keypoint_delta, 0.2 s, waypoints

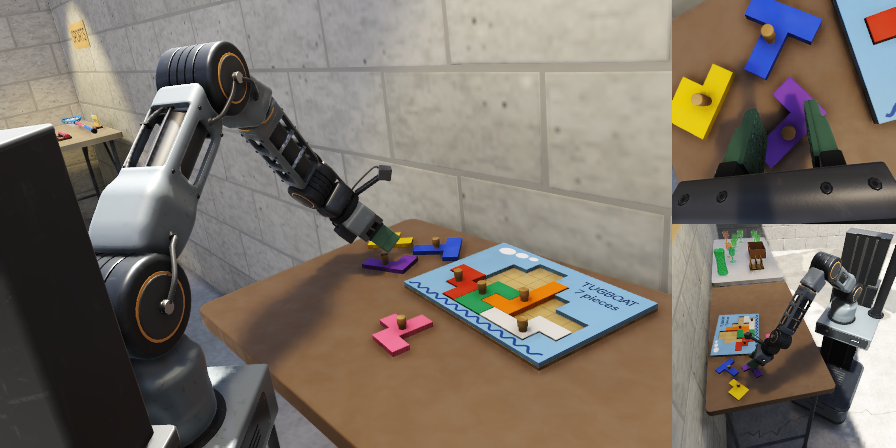R 27 437 1070, 63 75 21, 31 0 -95, 38. Base. Camera 502, -6 34 94, 99 16 0

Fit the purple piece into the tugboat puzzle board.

R502522500 B500500500
